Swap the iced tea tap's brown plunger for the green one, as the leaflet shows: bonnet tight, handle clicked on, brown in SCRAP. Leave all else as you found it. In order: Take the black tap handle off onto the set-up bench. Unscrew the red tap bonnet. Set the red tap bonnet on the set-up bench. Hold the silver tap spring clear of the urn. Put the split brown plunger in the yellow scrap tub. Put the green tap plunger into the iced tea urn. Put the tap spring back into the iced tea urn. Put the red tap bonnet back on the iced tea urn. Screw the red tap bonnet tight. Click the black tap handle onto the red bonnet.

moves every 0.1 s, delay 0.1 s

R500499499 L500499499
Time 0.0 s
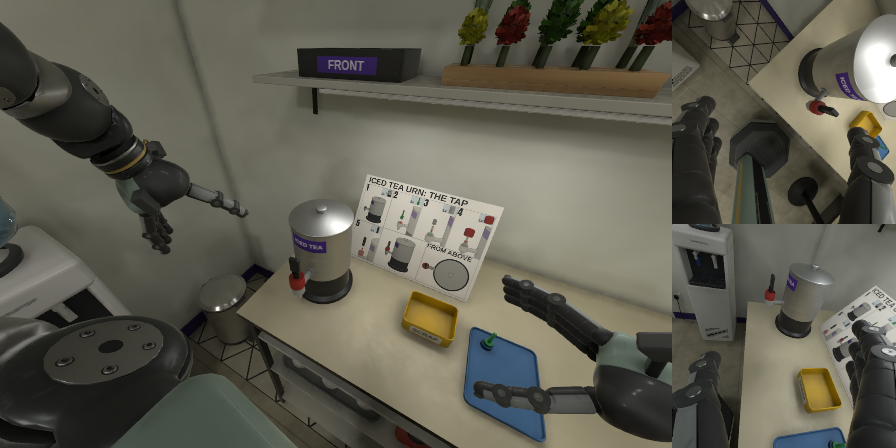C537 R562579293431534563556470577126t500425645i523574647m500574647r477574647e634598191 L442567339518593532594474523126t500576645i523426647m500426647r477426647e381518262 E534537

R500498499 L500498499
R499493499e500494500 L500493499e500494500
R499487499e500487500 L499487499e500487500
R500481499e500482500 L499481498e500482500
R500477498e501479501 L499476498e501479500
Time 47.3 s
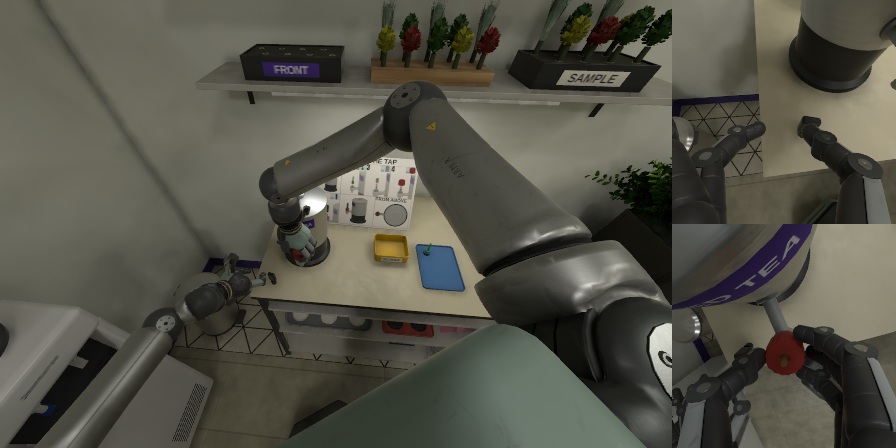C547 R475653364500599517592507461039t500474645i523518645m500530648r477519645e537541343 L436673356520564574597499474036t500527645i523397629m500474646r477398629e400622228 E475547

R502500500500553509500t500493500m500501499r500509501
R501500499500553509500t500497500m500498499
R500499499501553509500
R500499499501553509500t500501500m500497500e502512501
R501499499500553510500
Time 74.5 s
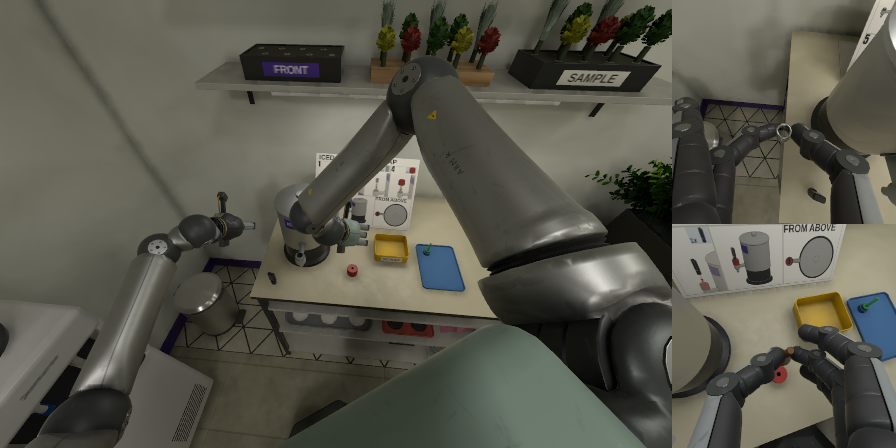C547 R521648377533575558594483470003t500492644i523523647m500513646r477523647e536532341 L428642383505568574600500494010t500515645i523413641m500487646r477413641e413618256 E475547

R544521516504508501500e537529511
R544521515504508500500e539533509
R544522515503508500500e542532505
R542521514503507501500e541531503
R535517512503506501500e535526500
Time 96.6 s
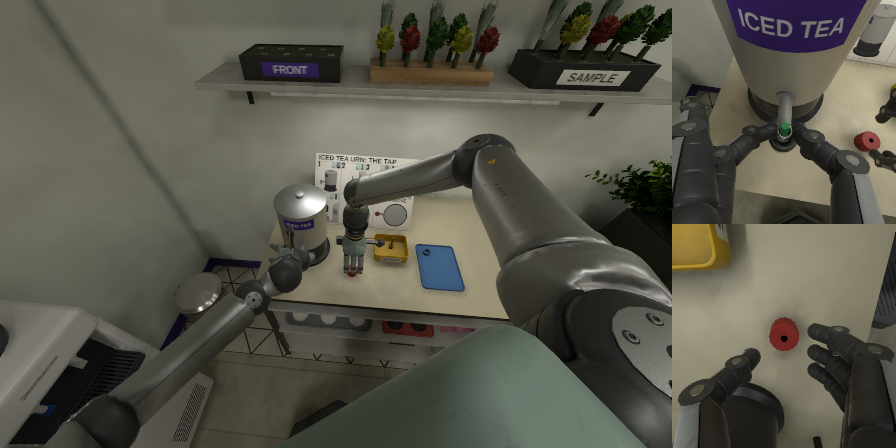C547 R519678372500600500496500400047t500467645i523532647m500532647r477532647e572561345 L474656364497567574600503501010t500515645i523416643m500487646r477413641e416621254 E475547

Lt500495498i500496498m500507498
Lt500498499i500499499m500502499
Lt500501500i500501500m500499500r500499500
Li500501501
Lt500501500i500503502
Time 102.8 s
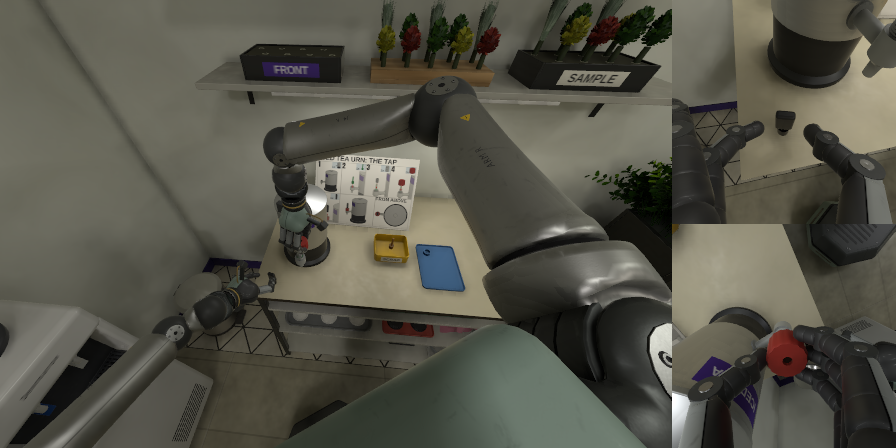C547 R477636361500600500452500413032t500477644i523518645m500527647r477517645e545538344 L444675353526560575595500468039t500529645i523404635m500472646r477397629e395618229 E475547

R494490512e487493496
R498496507
Rt500510497i500497499
hold
hold
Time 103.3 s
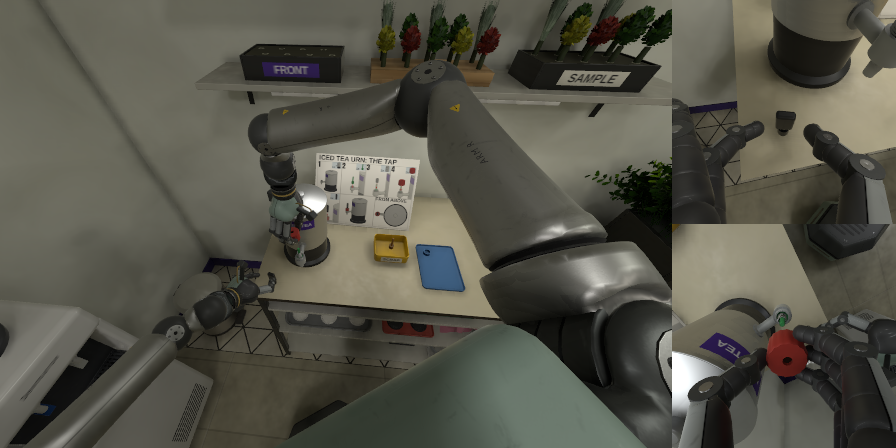C547 R473631365500600500449500414032t500477644i523518645m500527647r477517645e540534342 L444675353526561575595500467039t500529645i523404635m500472646r477397629e395618229 E475547

hold
R501499499
R502499499 L501499500
hold
hold
hold
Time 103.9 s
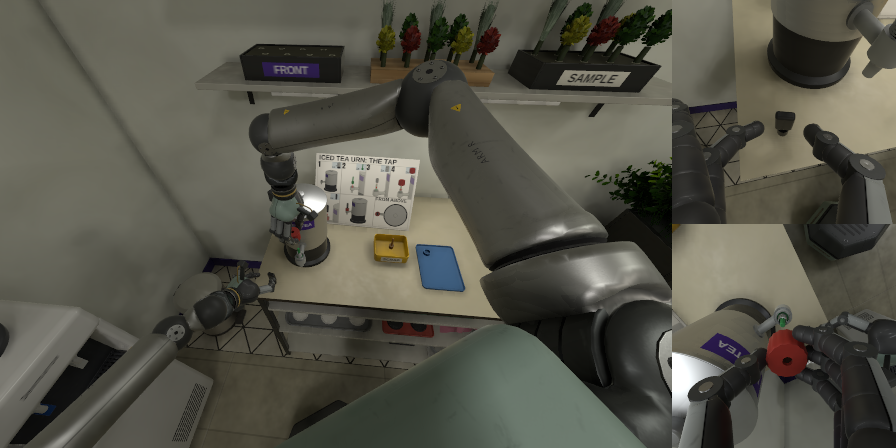C547 R473631365500600500449500414032t500477644i523517645m500527647r477517645e540534342 L444675353526561575595500468039t500529645i523404635m500472646r477397629e395618229 E475547

R502511499
R504523500499500501500
R505528500 L501500500
R504525501499500501500
R503515499
hold
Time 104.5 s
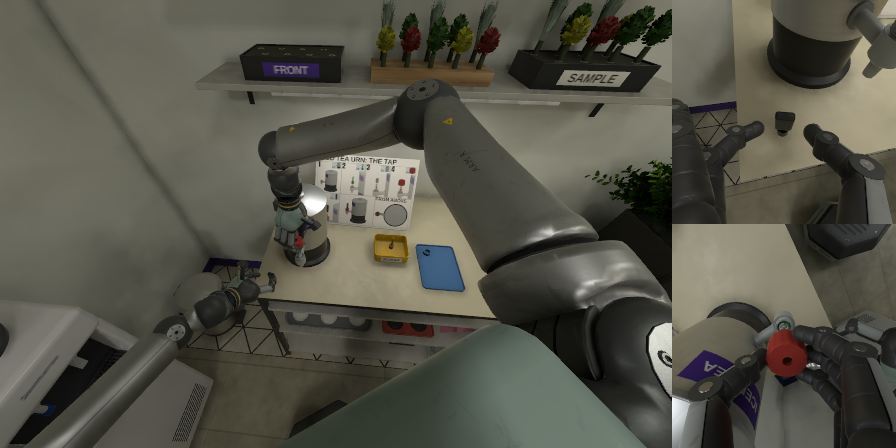C547 R475642365499600499449498414032t500477644i523517645m500527647r477517645e540540344 L444675353526561575595500467039t500529645i523404635m500472646r477397629e395619229 E475547

hold
hold
hold
hold
R500500499
R500501499
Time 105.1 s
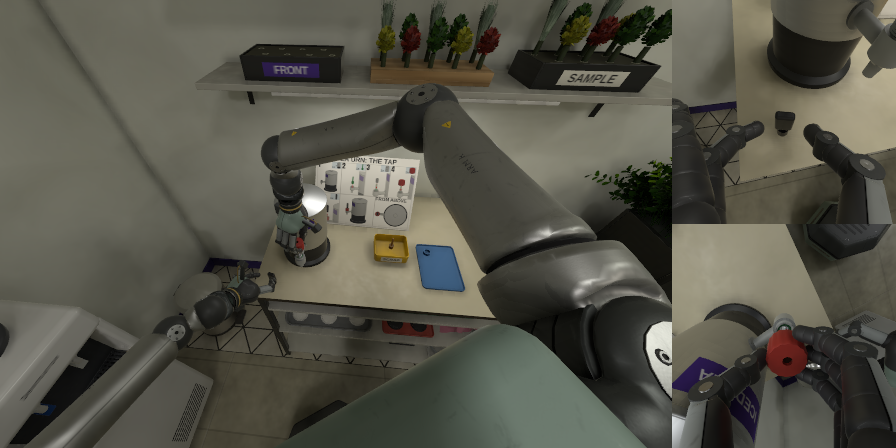C547 R475643365499600498449498414032t500477644i523517645m500527647r477517645e541541344 L444675353526561575595500468039t500529645i523404635m500472646r477397629e395619229 E475547

R501502499
R501504499
R501505499
R501504499
R501504500
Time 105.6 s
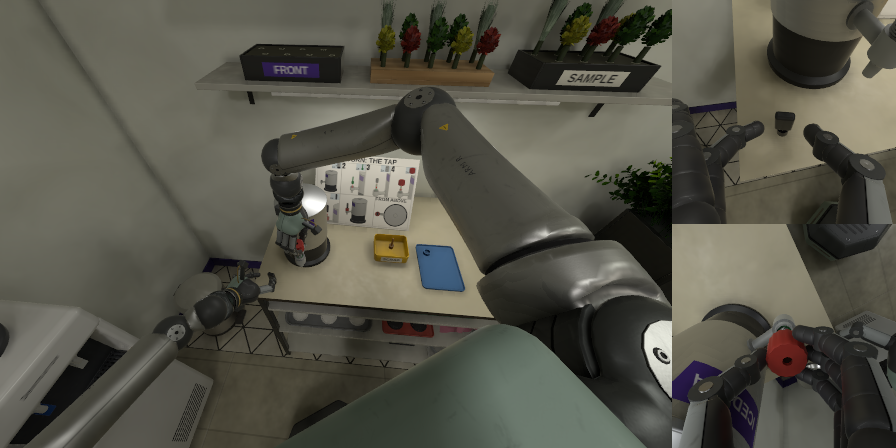C547 R475645365499600498449498414032t500477644i523517645m500527647r477517645e540543344 L444675353526560575595500467039t500529645i523404635m500472646r477397629e395619229 E475547

R501504500
R501504499
R501504499
R501505499
R501505499
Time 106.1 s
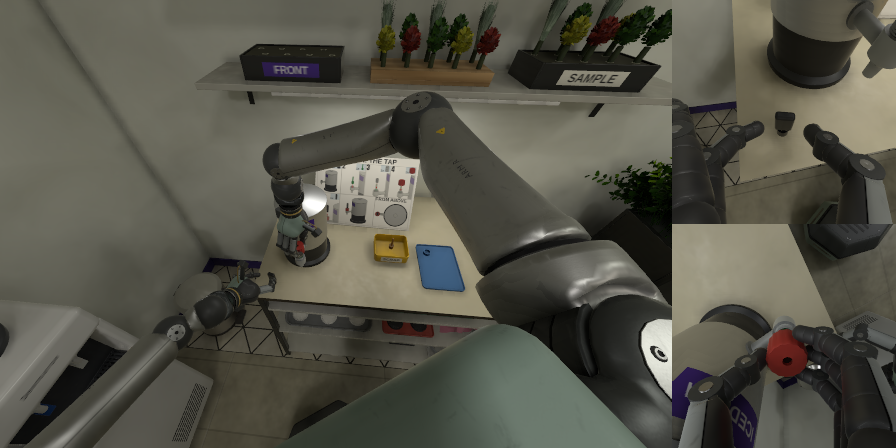C547 R475648366499600498449498414032t500477644i523517645m500527647r477517645e540544344 L444675353526560575595500468039t500529645i523404635m500472646r477397629e395619229 E475547

R501504499
R501504499500500501500
R501504499
R501504499
R501505499
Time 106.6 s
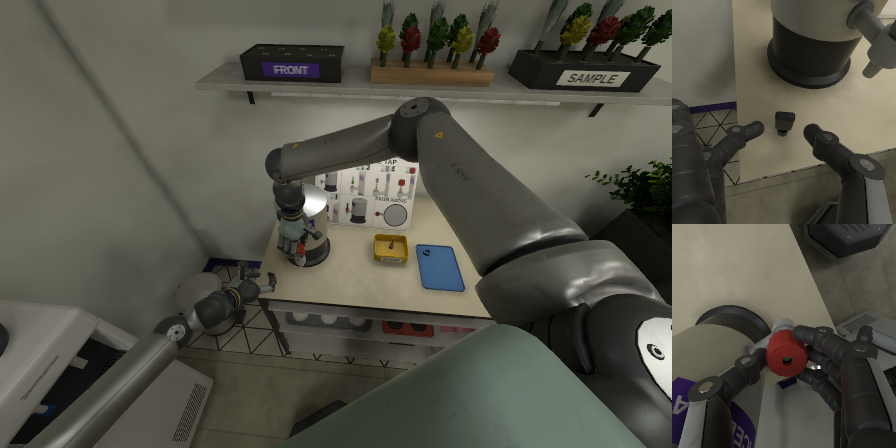C547 R475651366498600498449497414032t500477644i523517645m500527647r477517645e540546344 L444675353526561575595500467039t500529645i523404635m500472646r477397629e395619229 E475547

R500505499
R500504499
R501504499
R501504499
R501504499t500509498m500484495
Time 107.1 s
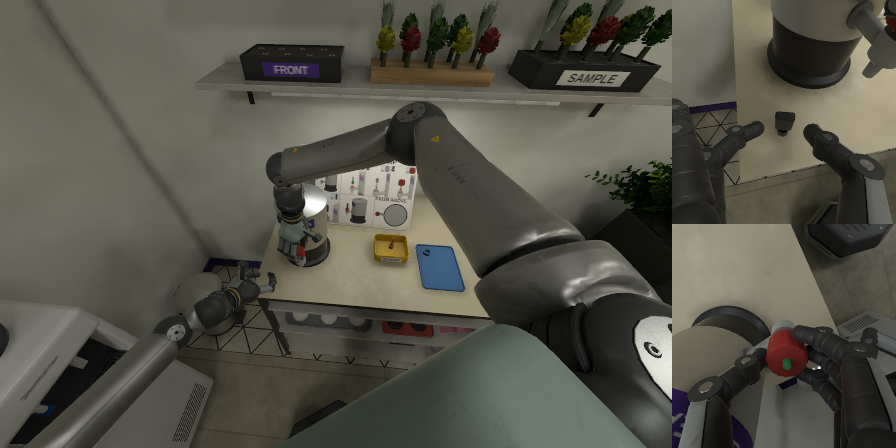C547 R474654366498600498449497414032t500477644i523517645m500527647r477517645e539548344 L444675353526561575595500468039t500529645i523404635m500472646r477397629e395619229 E475547

R501499499
hold
hold
hold
R500498500
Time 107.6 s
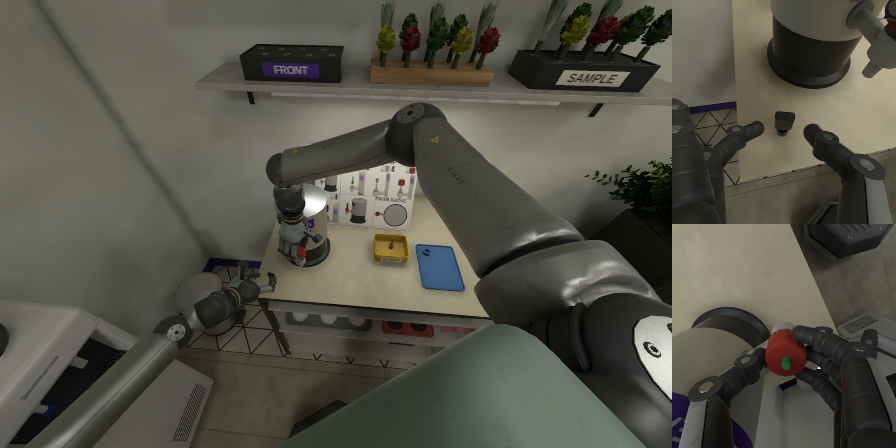C547 R475654365498600498449497414032t500476645i523517645m500526647r477517645e539548345 L444675353526561575595500468039t500529645i523404635m500472646r477397629e395619229 E475547

hold
R500498500500505500500
R501498500500514500500
R501499500500526500500
R501499499500538500500
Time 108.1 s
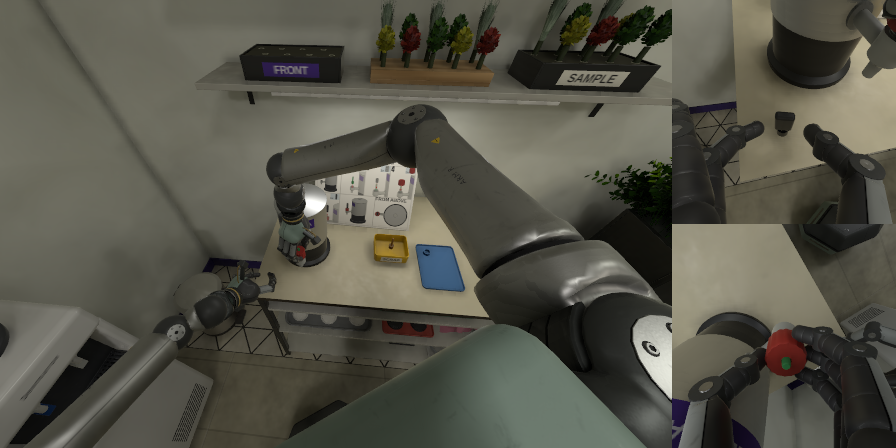C547 R475654365498600498437497422033t500476645i523517645m500526647r477517645e540549345 L444675353526560575595500468039t500529645i523404635m500472646r477397629e395619229 E475547

R501499499500546500500
R501499499501549500500e503511501
R501499499501550500500
R501499499500550500500e500505500
R501499499500550500500e498503500
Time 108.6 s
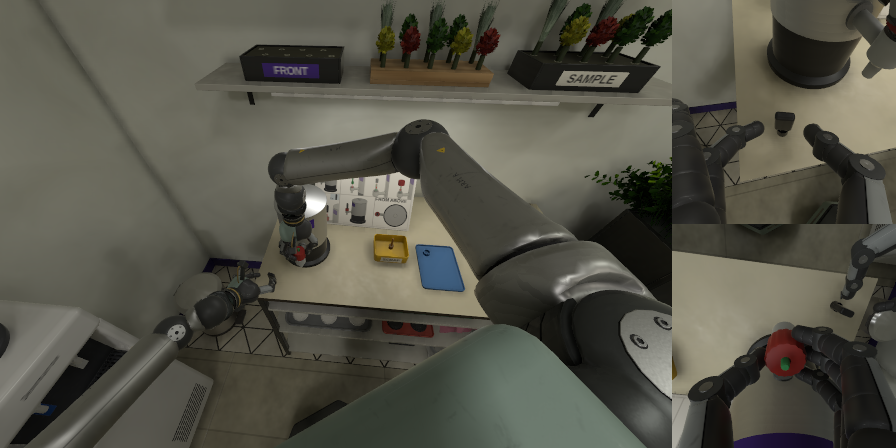C547 R475654365498600501400498499033t500476645i523516645m500526647r477517645e543555345 L444676353526560575595500467039t500529645i523404635m500472646r477397629e395619229 E475547

R500499498501549500500e496499500
R500499499501537500500e495497500
R500499499500518500500
Rt500511497m500486497
hold
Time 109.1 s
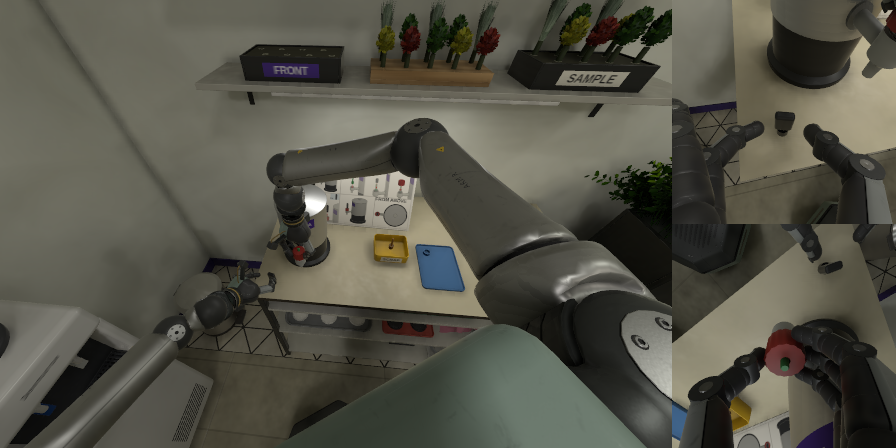C547 R476654365499600502418498557033t500475645i523516645m500526647r477517645e542554345 L444676353526560575595500467039t500529645i523404635m500472646r477397629e395619230 E475547

hold
Rt500506498i500499499m500493498
R500498500t500500499i500499500m500500499
R500498500500498500500t500499500i500501500m500501500r500501500
hold
R501499499501497500500t500500499i500502500m500501500r500502500
R501499499501494500500t500500499i500502500m500502500r500502500
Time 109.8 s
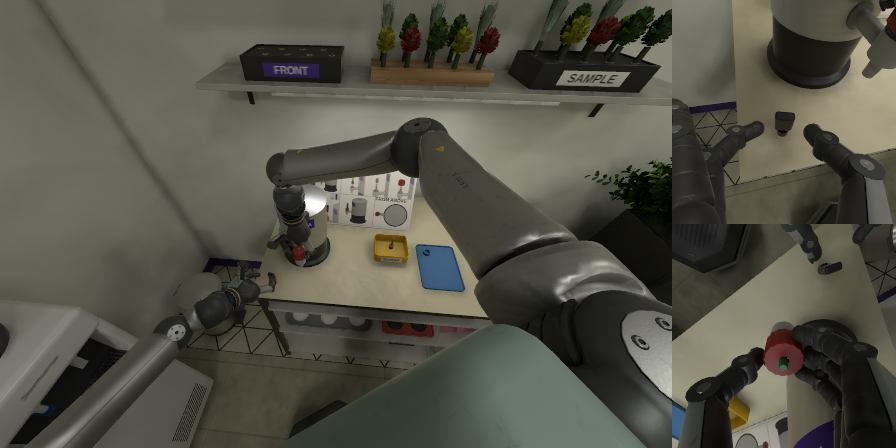C547 R475654365499600502417498556036t500473645i523517645m500527647r477517645e542554345 L444676353526561575595500467039t500529645i523404635m500472646r477397629e395619229 E475547

R500499500500488500500t500496500i500506501m500505500r500506501
R499499500500481500500t500493500i500511501m500506500r500510501
R499499499501468499500i500510501m500504500r500510501
R500499498503455499500t500497500i500508501m500501500e493486498
R501499498505450498500m500499500r500504501
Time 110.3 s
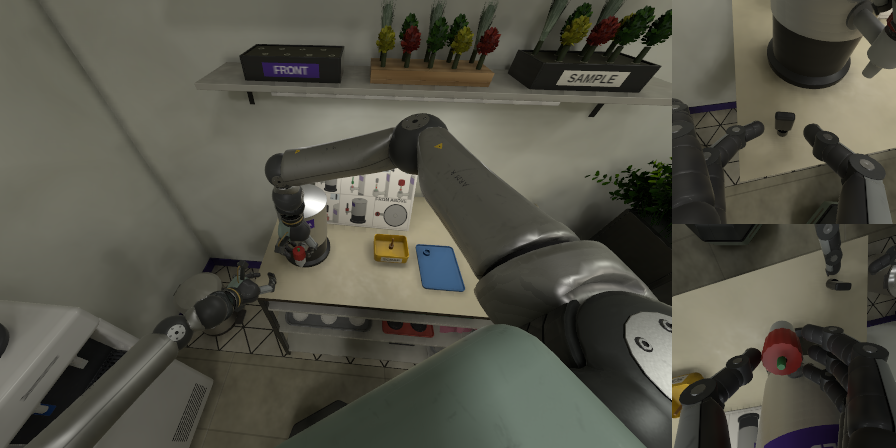C547 R475654365499600504400498508048t500467645i523528646m500532647r477528646e541551345 L444676353526561575595500468039t500529645i523404635m500472646r477397629e396619229 E475547

R501499498507449497500t500501500
R501500497508449495500
R501499498509449494500m500499500r500501500e491484496
R501499498507450493500
R501499499505450492500
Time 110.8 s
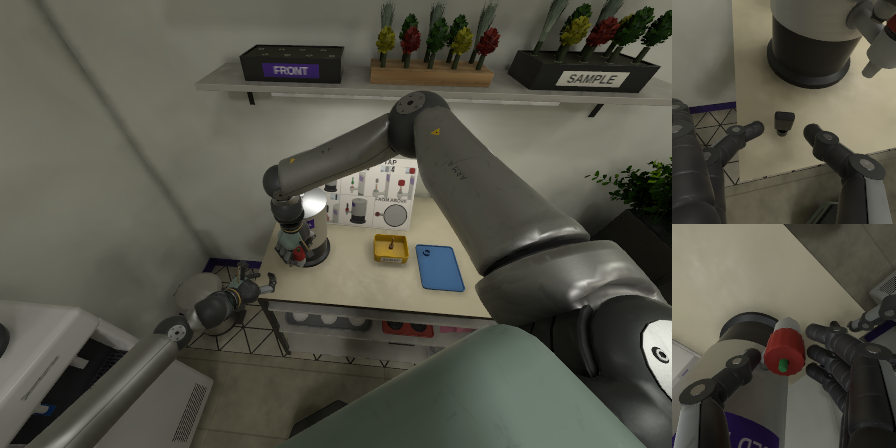C547 R475653365498599517436512424046t500467645i523530646m500531647r477530647e538541343 L444675353526561575595500468039t500529645i523404635m500472646r477397629e395619229 E475547

R501499499503450491500e494495498
R501499499502450490500e498502500
R501499499501450490500
R501499499500450490500e499502500
R501499499500450490500
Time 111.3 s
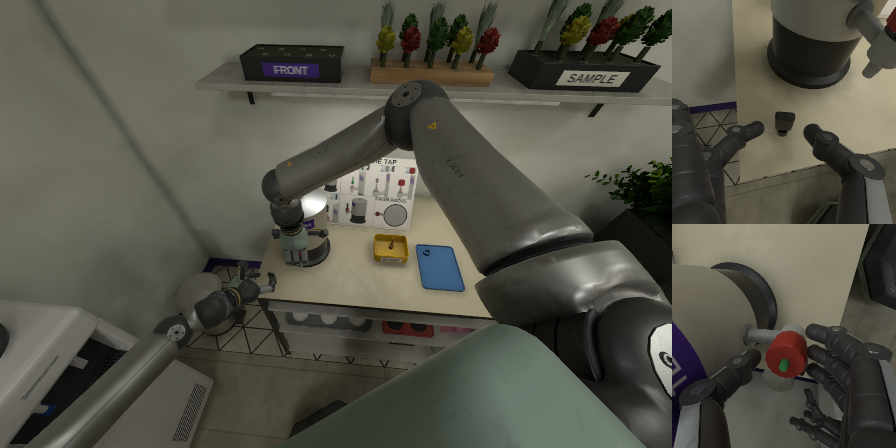C547 R475654365498598520517520403046t500468645i523530646m500531647r477530647e536540343 L444676353526561575595500467039t500529645i523404635m500472646r477397629e395619229 E475547

R501500499501450491500e499502500
R500499499501449491500e499501500
R501499499500449490500e499502500
R501499500501450490500e499502500
R501500499501454491500e499502500
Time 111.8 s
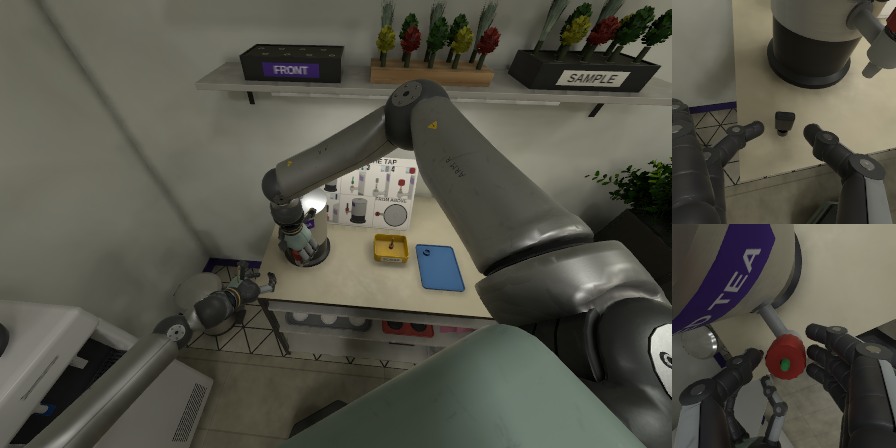C547 R475653365498598519594508468046t500468645i523530646m500531647r477530647e536540343 L444675353526561575595500468039t500529645i523404635m500472646r477397629e395619229 E475547

R501499499500471494500
R501499499500489498500
hold
hold
R499499498499501500500t500502500i500499500m500498500r500498500
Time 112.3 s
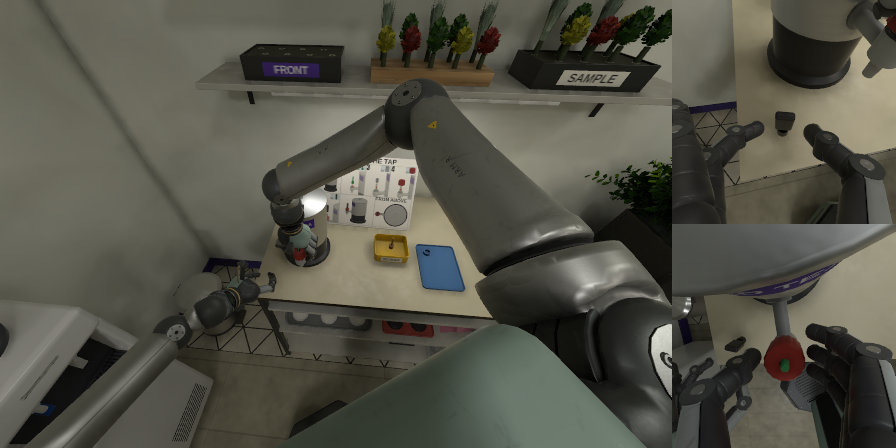C547 R475654365498598519600503494046t500468645i523530646m500531647r477530647e536539343 L444675353526560575595500467039t500529645i523404635m500472646r477397629e395619229 E475547

R498498496498502499500t500505500i500495500m500494500r500495500
Rt500509500
R501499499499502500500t500505500i500495500m500494500r500495500
R501500500500507501500t500505500i500495500m500500499r500495500
R501499499500515503500t500504500i500495500m500500499r500495500
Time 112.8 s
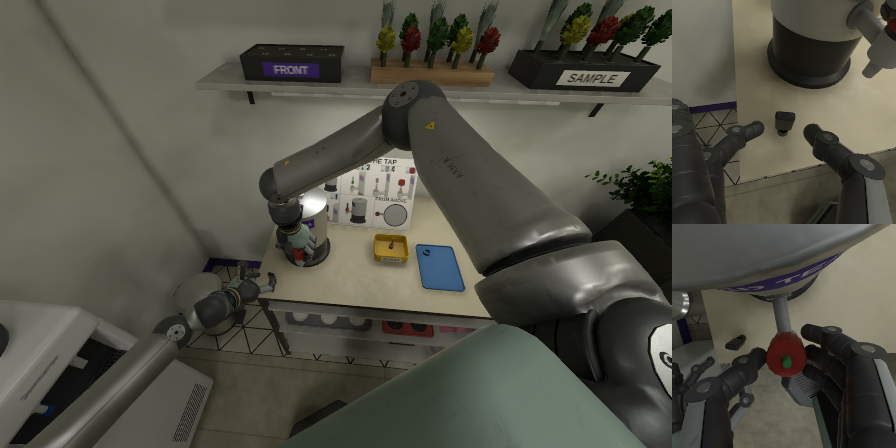C547 R475653364500599517599502490036t500474645i523525646m500528647r477525647e535539343 L444675353526560575595500468039t500529645i523404635m500472646r477397629e395619229 E475547

R500499499500531506500t500503499i500499500m500497499r500499500
R501499500500547508500t500507498i500499499m500492499r500498499
R502499500500553509500t500512496i500497499m500489498r500496499
R502499500501555509500t500513496i500496499m500489498
R502500500501555509500t500514495i500495499m500488498r500495499
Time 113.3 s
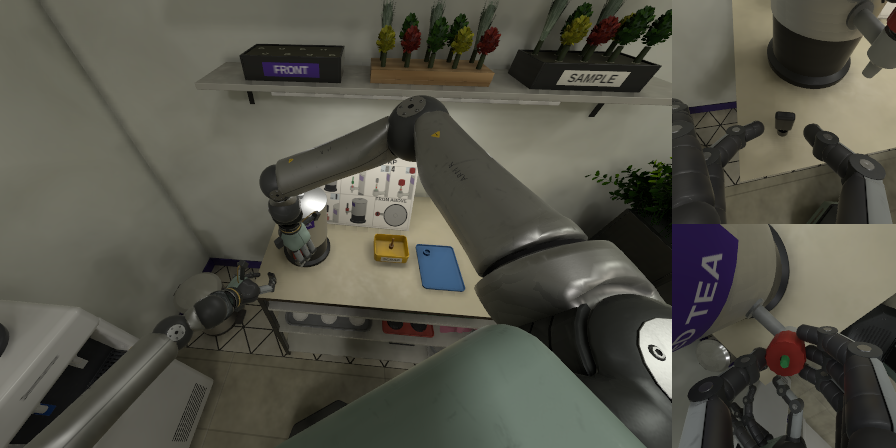C547 R475653364500599517566513426034t500476645i523521646m500528647r477520646e539545344 L444675353526561575595500467039t500529645i523404635m500472646r477397629e395619229 E475547

R502500500500555510500t500514495e506513502
R502499499501555510500
R502499498501555510500t500514495
R502500498501554510500m500487498
R502499498501554509500
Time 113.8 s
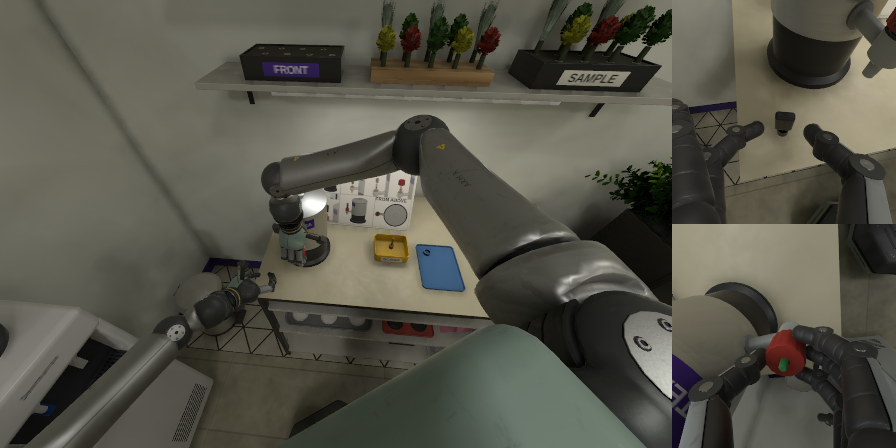C547 R475653365499599517467516407034t500476645i523517645m500528647r477516645e542553345 L444675353526561575595500467039t500529645i523404635m500472646r477397629e395619229 E475547

R502499497501555509500e498505500
R501500497501555509500e500501499
R501500497501555510500e498498500 Le501500502
R501500497500555510500
R500499497500554510500e498499500
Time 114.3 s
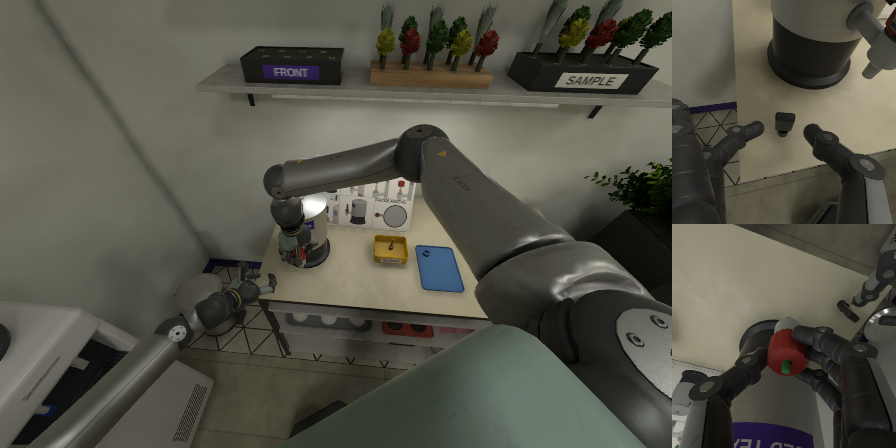C547 R476654364500598518402503481033t500478644i523517645m500528648r477516645e543556345 L444676353526561575595500467039t500529645i523404635m500472646r477397629e395618229 E475547

R499500497500554509500m500485496
R498499498501554509500e497498499
R498499498501550509500
R498499499501531506500e498503500
R499500500500511503500t500510497i500498499m500484495r500498499
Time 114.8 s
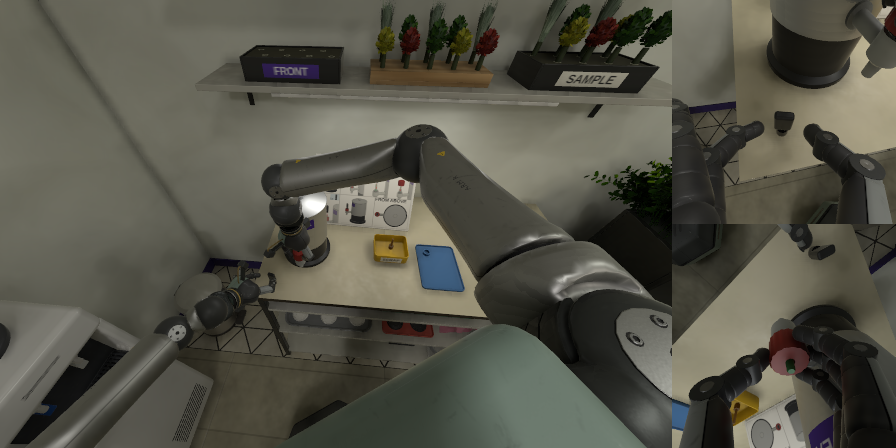C547 R476654364501599517428489568032t500479643i523517645m500529648r477517645e543557346 L444676353526561575595500467039t500529645i523404635m500472646r477397629e395619230 E475547

hold
hold
R499499500501498501500t500508499i500499500m500487497
R499498500501497501500t500503499m500496499r500499500
R499498500501496500500t500500499i500501500m500501500r500501500
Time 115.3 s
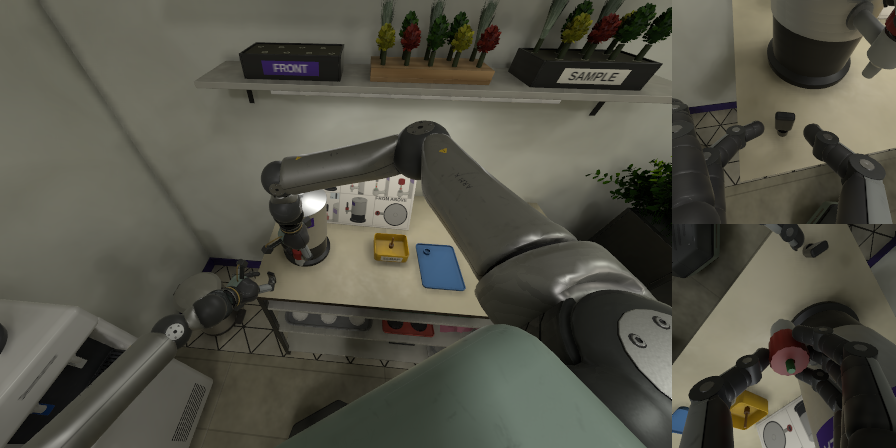C547 R476653364500599517430488571033t500479644i523517645m500529648r477517645e543556346 L444674353526561575595500468039t500529645i523404635m500472646r477397629e395618229 E475547

R499498501501494499500t500500499
R498499501501488499500t500499500i500502500m500501500r500502500
R498499501500480498500i500502500m500501500r500502500
R499499501500466495500t500499500i500504500m500504500r500504500
R500499501500453492500t500494500i500509501m500506499r500511501e494488499
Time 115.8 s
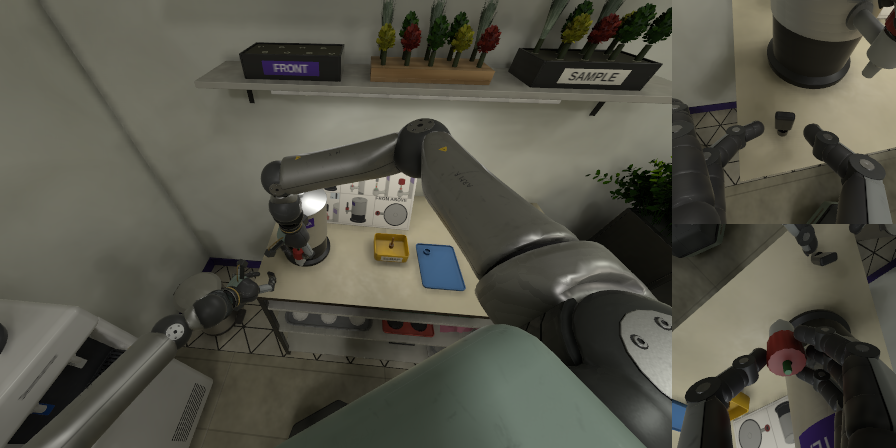C547 R475652364499599517415491552038t500475644i523519645m500531648r477518645e543555346 L444674353526560575595500468039t500529645i523404635m500472646r477397629e395618230 E475547

R500499500500447491500t500492500i500510501m500503499r500511501
R500498500501446491500t500492501i500508501m500500499
R501499499500446491500t500496501i500505501m500497500r500504501e493486498
R501499499500446491500t500499501m500497500
R501499499500447491500
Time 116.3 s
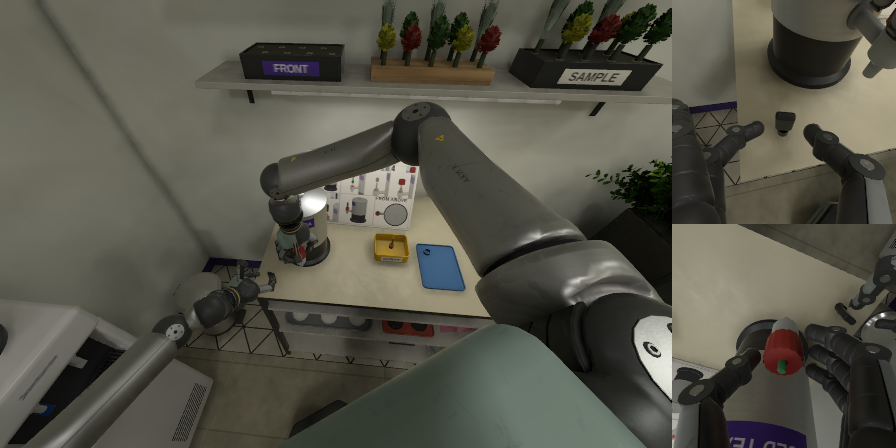C547 R475653364499599517410507458048t500467645i523529646m500533647r477530646e541548345 L444675353526560575595500467039t500529645i523404635m500472646r477397629e395619229 E475547

R501499499500447491500t500501500m500498499e490486496
R501499499500447491500
R501499499500447491500
R501499499500446491500e493492497
R501499499500446491500e494496498
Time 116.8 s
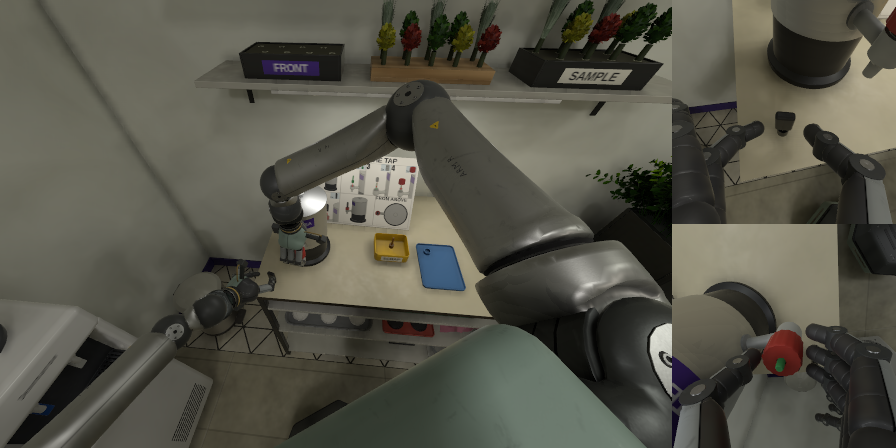C547 R475652364499599517489517402045t500468645i523530647m500530646r477530647e537540343 L444674353526560575595499468039t500529645i523404635m500472646r477397629e395618229 E475547

R501499499500447491500e497503500
R501499500500448491500e498503500
R501499499500447491500e496500499
R500499499500446491500e498502500
R501499499500447491500e499502500
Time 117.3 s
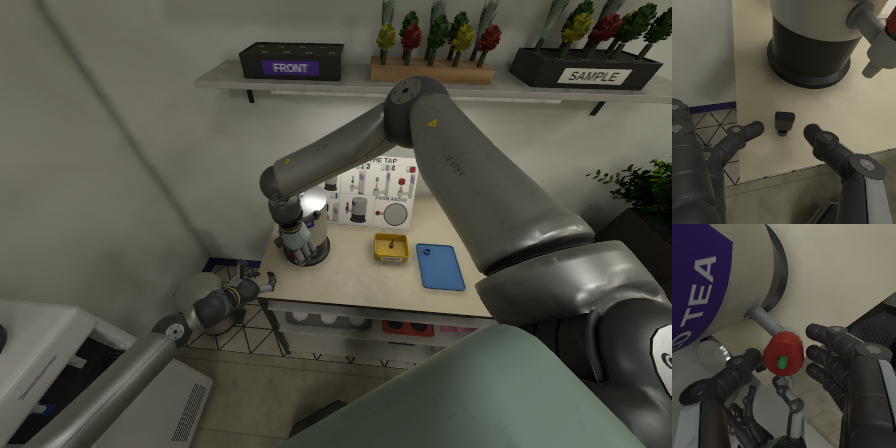C547 R475652364499599517579511440045t500468645i523530647m500530646r477530647e536538342 L444674353526561575595500468039t500529645i523404635m500472646r477397629e395618229 E475547

R502499499500451492500e499502500
R501499499500469495500
R501499499501489498500
hold
R501499499500500500500
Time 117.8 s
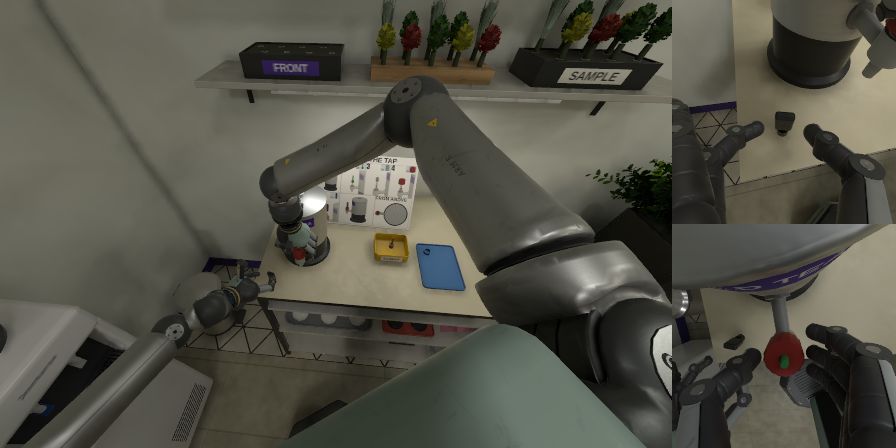C547 R475652364500598518600502493045t500468645i523530647m500530646r477530647e536538342 L444674353526561575595500468039t500529645i523404635m500472646r477397629e395618229 E475547

hold
hold
R499500499t500502500i500498500m500499500r500498500
R498501499500501500500t500505500i500495500m500495500r500495500
Rt500509500m500492500r500495500
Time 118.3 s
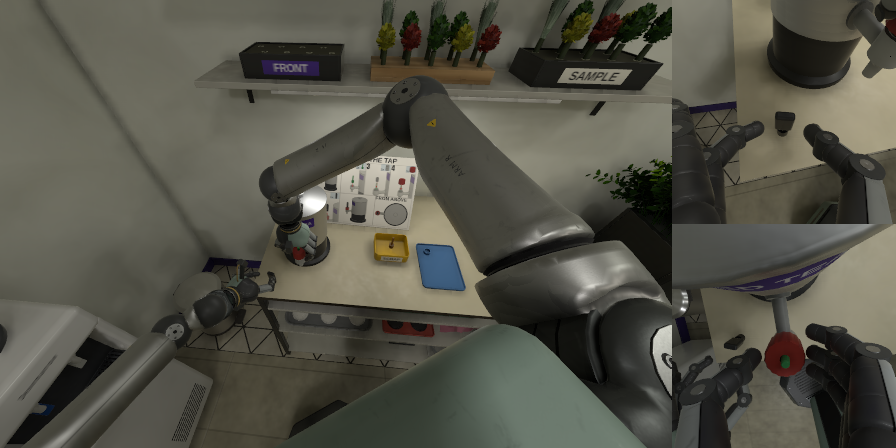C547 R474652364500599517600502493044t500468645i523529647m500530646r477529647e535538342 L444674353526561575595500468039t500529645i523404635m500472646r477397629e395618229 E475547

R501500500500502501500t500505500i500495500m500496500r500495500
R501499500500507502500t500505500i500495500m500501500r500495500
R500499500500515503500t500504500i500495500r500495500
R500500500500531505500t500505498i500499499m500496499r500498499
R501500500500547508500t500509497i500497499m500492499r500497499
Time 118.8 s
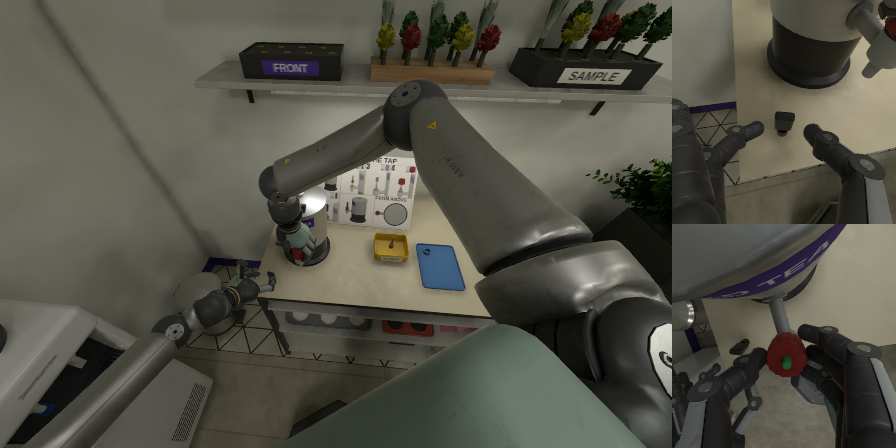C547 R474652364499599517597505475037t500475645i523522647m500529647r477522647e536540343 L444674353526561575595500468039t500529645i523404635m500472646r477397629e395618229 E475547

R502499500501554509500t500513495i500496498m500489497r500496498
R502499499501555509500t500512496m500489498
R502499499500555510500t500513496i500496499m500488498r500496499
R502499499500554510500
R502499499501554510500
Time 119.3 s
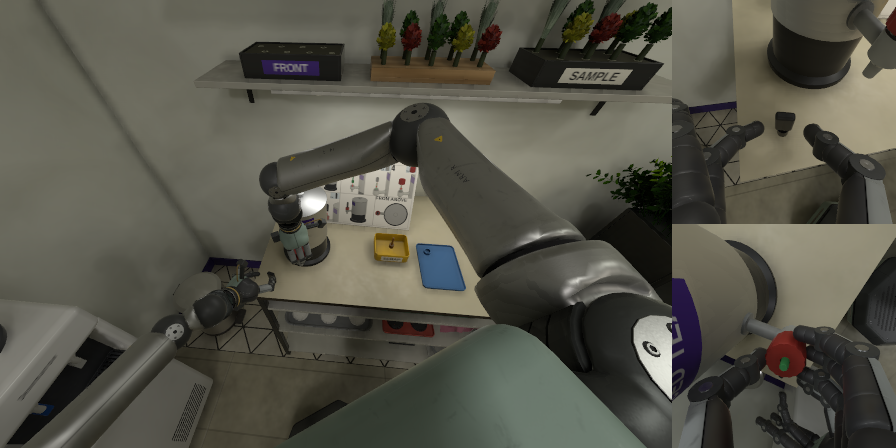C547 R475653365500599517529516406034t500476645i523518645m500528646r477517645e540548345 L444674353526561575595500468039t500529645i523404635m500472646r477397629e395618229 E475547

R502499498501554509500e504512502
R502499498501555509500
R501499498501555509500e502511500
R501499497501554510500e500504501
R501500497501555510500e500501500
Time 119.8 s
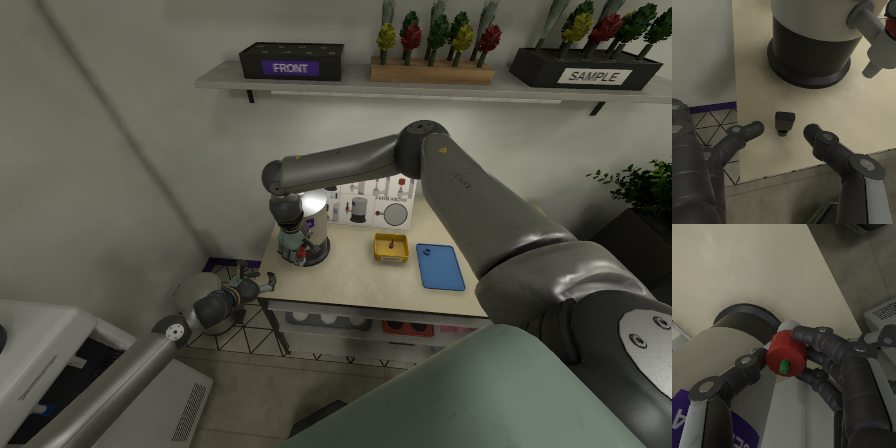C547 R475653365500599517432512427034t500477645i523517645m500528647r477516645e543555345 L444674353526561575595500467039t500529645i523404635m500472646r477397629e395618229 E475547

R501500497501555509500e498500500 Le501499503
R500500498500555509500e496501500
R499500498500555510500e497500500
R499499497501554510500m500487497e498502500
R499499498501554510500e498500500
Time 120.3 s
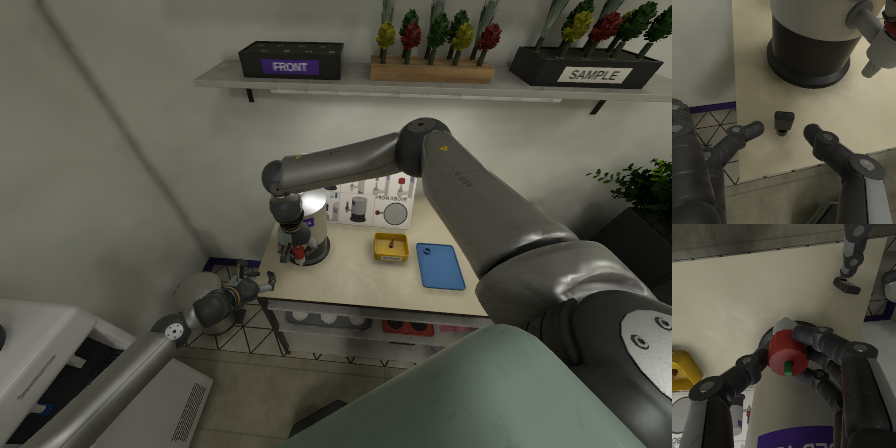C547 R476653364500599517402496521033t500478644i523517645m500529647r477517645e543555346 L444674353526560575595500468039t500529645i523404635m500472646r477397629e395619229 E475547

R498500499500550509500
R498499499500531506500
R499500500501511503500
hold
Rt500510497m500485496r500497499
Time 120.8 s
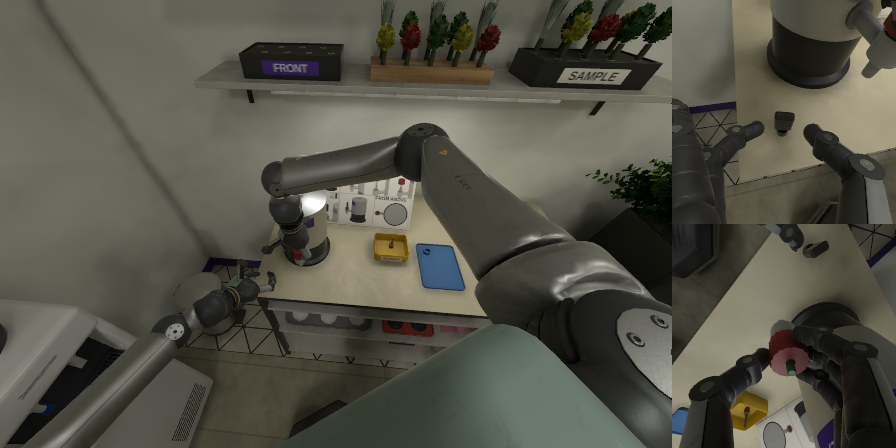C547 R476653364500599517431488571033t500479644i523517645m500529648r477517645e544557346 L444674354526560575595500468039t500529645i523404635m500472646r477397629e395618230 E475547

Rt500507498m500489497r500498499
R499499501t500502499m500496499r500499500
R499498501501498500500t500499500i500501500m500501500r500501500
R499498501501496500500
R499499500500493499500i500502500m500502500r500502500
R499499501500488498500t500501500i500502500r500502500e496494499
R499499501501480497500t500498500i500504500m500504500r500504500
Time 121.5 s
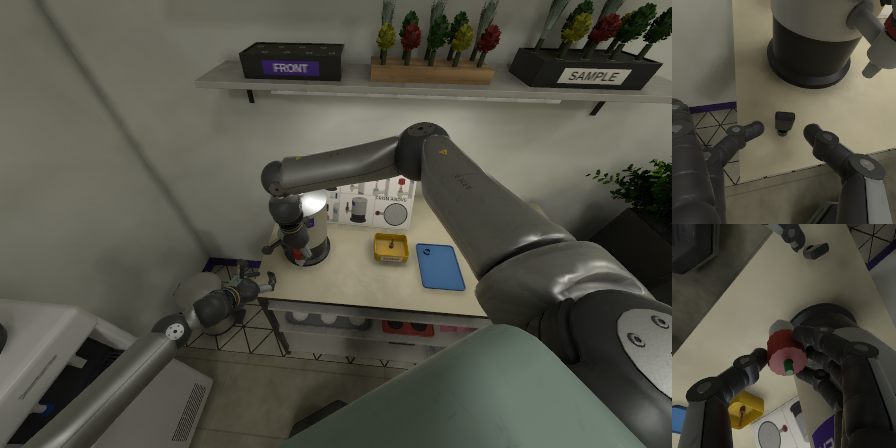C547 R475653364500599517427488568037t500476644i523518645m500530648r477518645e543556346 L444674353526560575595500467039t500529645i523404635m500472646r477397629e395618230 E475547

R499499501501466495500t500493500i500509501m500506500r500509501
R500499501500453492500t500493500i500510501m500503499r500510501
R500499500500447491500t500493500i500508501m500500499e492485498
R501499499500446491500i500505501m500498499
R501498499500447491500t500499501m500497500r500502501
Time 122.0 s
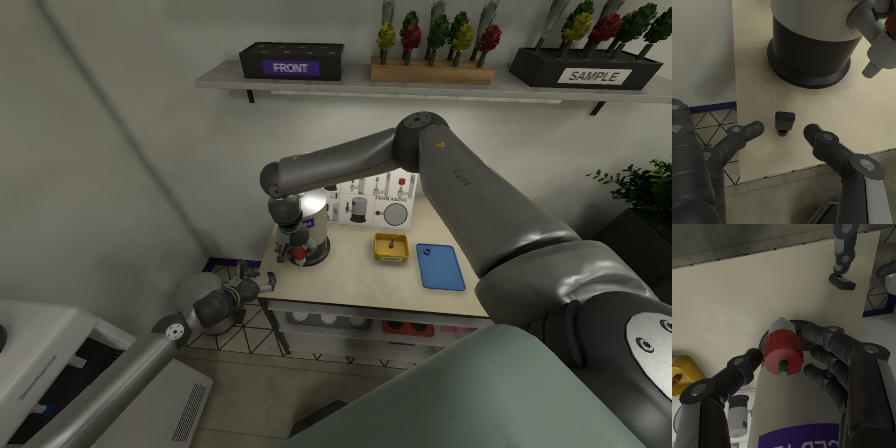C547 R475652364499598517400498506048t500469644i523528646m500534647r477528646e541550345 L444674353526561575595500467039t500529645i523404635m500472646r477397629e395618229 E475547

R501499499500447490500m500497500
R501500499500447491500r500501500e490486497
R501499499500447491500t500501500
R501498499500447491500
R501500499500447490500
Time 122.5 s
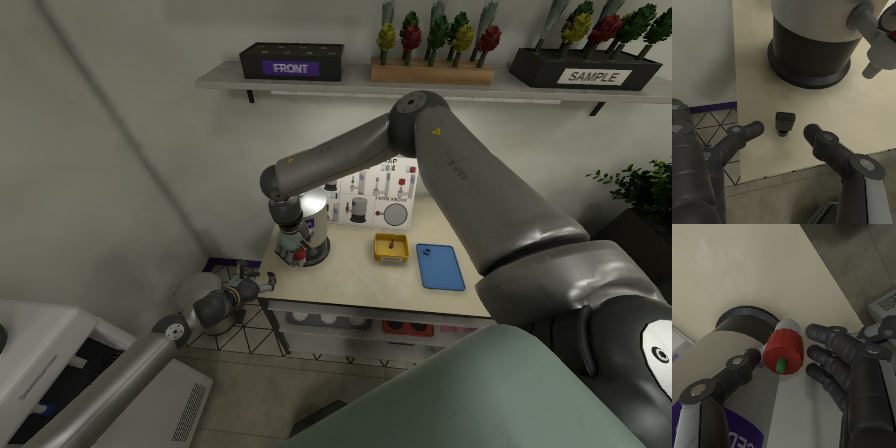C547 R475653364499598518442514420046t500467645i523530646m500531647r477530646e538543344 L444674353526560575595500468039t500529645i523404635m500472646r477397629e395618229 E475547

R501499500500446491500e493493497
R501499499500447491500e498497499
R501499499500447491500e499501500
R501499499500447491500e498502500
R501499499500447491500e497500499
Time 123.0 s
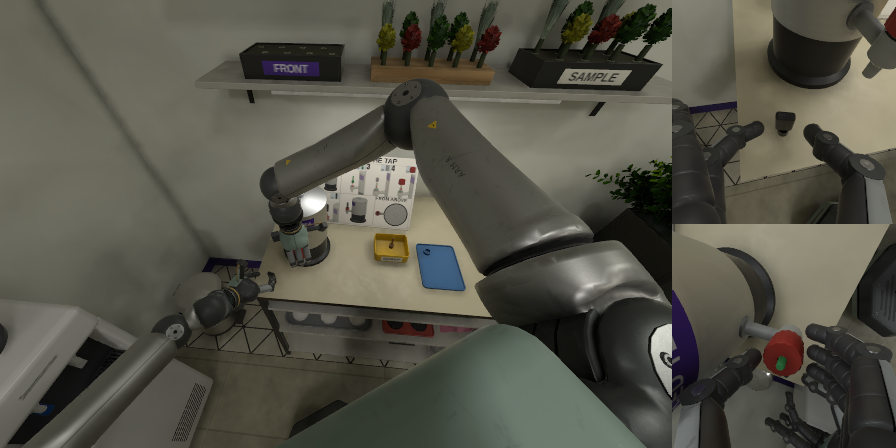C547 R475653364499598518539516410046t500468645i523530646m500531647r477530646e536539343 L444674353526560575595500468039t500529645i523404635m500472646r477397629e395618229 E475547

R501499499500447491500e498502500
R501499499500447490500e499502500
R501499499500451491500e498503500
R501500499500469495500
hold
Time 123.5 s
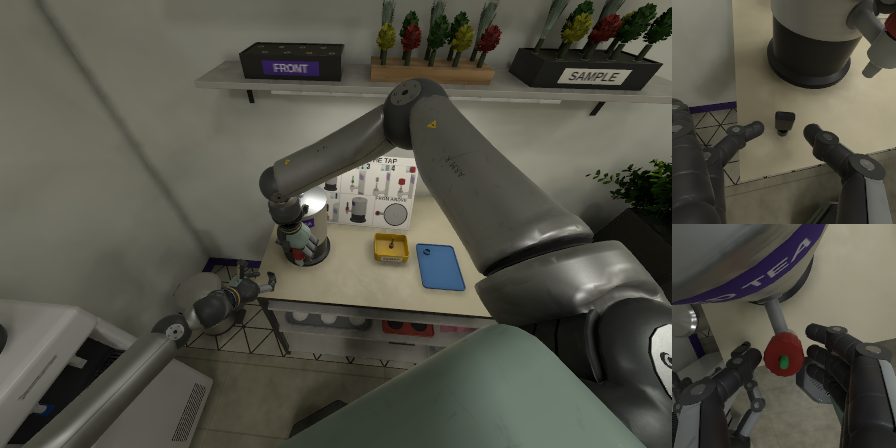C547 R475652364500598517598503483046t500468645i523530646m500531647r477530646e536539343 L444674353526561575595500467039t500529645i523404635m500472646r477397629e395618229 E475547

hold
R501499499500500500500
hold
Rt500502500i500499500m500498500r500499500
R500500499t500505500i500495500m500495500r500495500
R499500499t500505500m500491500r500492500
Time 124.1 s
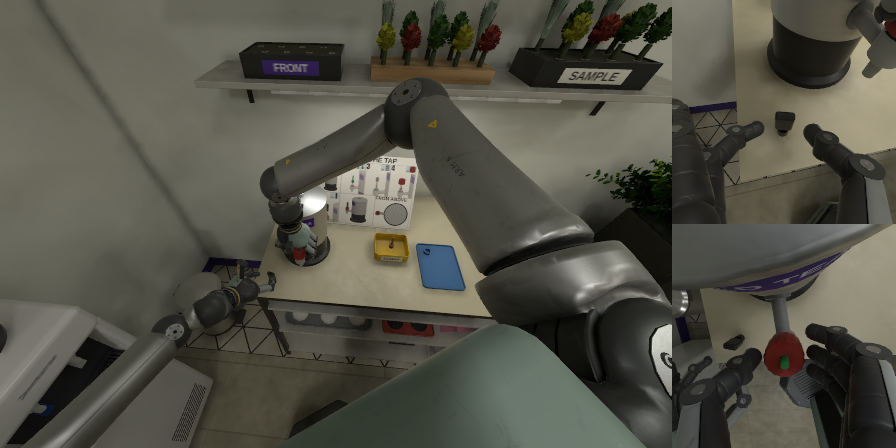C547 R475653364499598517600502493043t500469645i523529646m500529647r477529646e536539343 L444674353526561575595500468039t500529645i523404635m500472646r477397629e395618229 E475547

R499500499500501500500t500505500i500495500m500495500r500496500
R500499499500503500500t500505500i500495500m500500499r500496500
R500499499500507501500t500505500i500495500m500500499r500496500
R500499499500515503500t500502499i500499500m500497499r500499500
R500499500501531506500t500506498i500499499m500493499r500498499
